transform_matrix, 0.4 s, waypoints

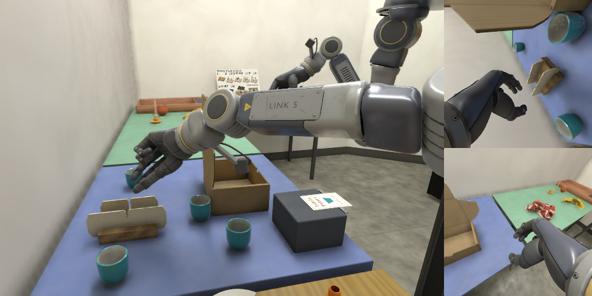R 404 -218 226, 21 42 -88, 90 -43 1, 36, tips 15 21 124, 24 72 126, 6 73 125, -10 40 66, -22 39 60. L 664 283 140, 66 43 -61, -50 86 7, 35, tips 15 -22 124, 24 -72 125, 6 -72 125, -10 -40 66, -21 -39 60. Base. Camera 398 721 374, 21 -93 -32, -98 -21 -1
right matrix: 0.377 0.903 0.208 0.404 0.800 -0.430 0.417 -0.218 0.466 0.009 -0.885 0.226; gripper: 0.036; thumb: 0.015 0.021 0.124; index: 0.024 0.072 0.126; middle: 0.006 0.073 0.125; ring: -0.010 0.040 0.066; little: -0.022 0.039 0.060
left matrix: -0.557 -0.501 0.662 0.664 -0.262 0.863 0.433 0.283 -0.788 0.068 -0.612 0.140; gripper: 0.035; thumb: 0.015 -0.022 0.124; index: 0.024 -0.072 0.125; middle: 0.006 -0.072 0.125; ring: -0.010 -0.040 0.066; little: -0.021 -0.039 0.060
base: 0.000 0.000 0.000

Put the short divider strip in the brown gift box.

right matrix: 0.377 0.903 0.208 0.404 0.801 -0.430 0.417 -0.218 0.466 0.009 -0.885 0.226; ring: -0.010 0.040 0.065; little: -0.021 0.039 0.059
left matrix: -0.627 -0.360 0.690 0.734 -0.292 0.931 0.220 0.232 -0.722 -0.063 -0.689 0.088; gripper: 0.036; index: 0.024 -0.073 0.125; middle: 0.006 -0.073 0.125; ring: -0.010 -0.041 0.066; little: -0.021 -0.039 0.059
